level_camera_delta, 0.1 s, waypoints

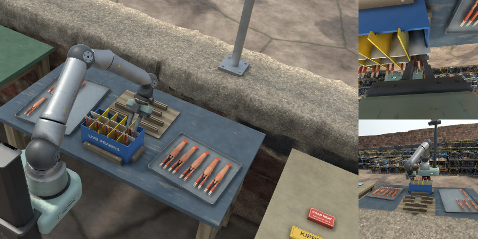R -83 1239 1288, -29 78 -56, 89 0 -46, 25. Base. Camera 1401, 7 67 74, 99 -11 0

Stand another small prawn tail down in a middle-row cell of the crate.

R499506501500500500495 B500500500
